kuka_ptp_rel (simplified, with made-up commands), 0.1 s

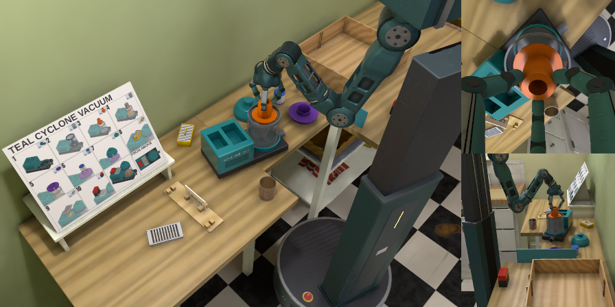R joints -46 9 131 -15 -102 -164, 339 234 1080, -1 0 -100, -92 -39 0, 44, tips 0 -31 152, 26 15 152, -26 15 152. Torso joints 833. Base. Camera -628 832 2096, 59 -28 -75, -43 -90 0

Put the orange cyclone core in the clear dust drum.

PTP_REL {A1 0.05, A2 -0.34, A3 -0.35, A4 0.06, A5 0.68, A6 0.15}
GRIP(29.1)
